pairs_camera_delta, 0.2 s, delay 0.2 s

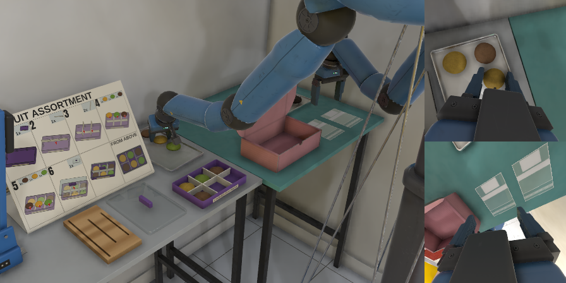R 405 -152 1718, -2 86 50, 89 -21 40, 94. L -181 -20 1669, -22 43 87, 94 -16 31, 49. Base. Camera 849, 3 -86 -50

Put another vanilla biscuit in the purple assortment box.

R: position x=+0 y=+0 z=+0 | L: position x=+5 y=-15 z=-14 rotation rx=-0.2 ry=-1.3 rz=-0.6 grip=-3 | base forward=+0 left=+0 turn_left=+0.0
